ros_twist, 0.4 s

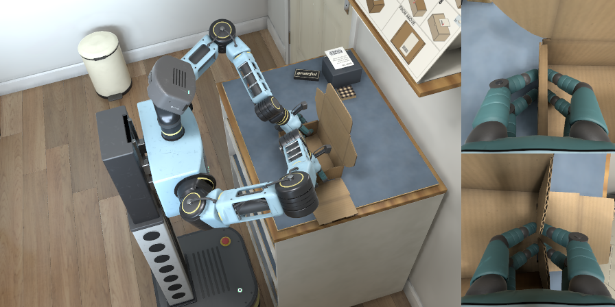R 475 -93 33, 38 -12 -92, 3 -99 14, 0, tips 19 -7 128, 19 6 126, -19 8 128, -19 -5 126. L 503 117 42, 62 3 -79, 3 -100 -1, 3, tips 19 15 128, 19 -5 127, -19 -5 128, -19 15 128. Base. Camera 70 -974 1422, 9 61 -78, 96 -26 -10

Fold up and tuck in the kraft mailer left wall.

right_twist: {linear: {x: 0.000, y: 0.000, z: 0.000}, angular: {x: 0.00, y: 0.00, z: 0.00}}
right_gripper: {position: 0.000}
right_thumb: {thumb_x: 0.000, thumb_y: 0.000, thumb_z: 0.000}
right_index: {index_x: 0.000, index_y: 0.000, index_z: 0.000}
right_middle: {middle_x: 0.000, middle_y: 0.000, middle_z: 0.000}
right_ring: {ring_x: 0.000, ring_y: 0.000, ring_z: 0.000}
left_twist: {linear: {x: 0.000, y: 0.006, z: -0.003}, angular: {x: 0.03, y: 0.00, z: -0.02}}
left_gripper: {position: 0.000}
left_thumb: {thumb_x: 0.000, thumb_y: 0.000, thumb_z: 0.000}
left_index: {index_x: 0.000, index_y: 0.000, index_z: 0.000}
left_middle: {middle_x: 0.000, middle_y: 0.000, middle_z: 0.000}
left_ring: {ring_x: 0.000, ring_y: 0.000, ring_z: 0.000}
cmd_vel: {linear: {x: 0.000, y: 0.000}, angular: {z: 0.000}}
